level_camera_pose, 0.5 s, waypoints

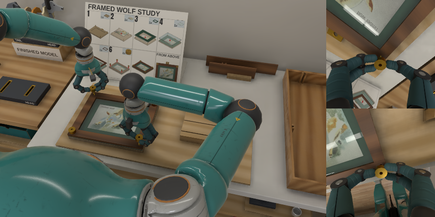R -92 776 594, 0 100 -1, 88 -1 -48, 17, tips 0 -18 129, 12 15 131, -12 16 131. L -282 778 834, -1 100 0, -93 -1 -38, 16, tips 0 18 129, 12 -15 131, -12 -16 131. Base. Camera 1636, -1 73 69, 100 2 0
R477694398500600499588499452017t500500500i500500500m500500500 L430694459499600500407499462016t500500500i500500500m500500500 B500500500

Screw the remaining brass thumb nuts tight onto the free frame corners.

R477698398500600499588499452001t500507497i500494496m500492495 L430698459499600500407499462002t500494497i500507496m500506497
